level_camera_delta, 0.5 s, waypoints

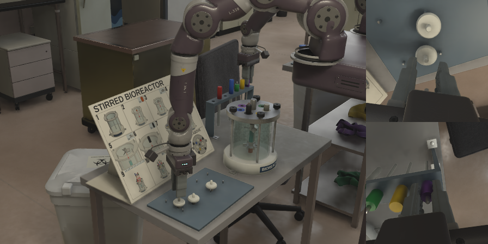R 273 615 1856, 0 100 0, 65 0 76, 17. L -10 711 1149, -1 100 0, 32 0 -95, 29. Base. Camera 782, 0 40 92, 100 0 0

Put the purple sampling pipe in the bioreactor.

R499361486500500500483 L500500500 B500500500
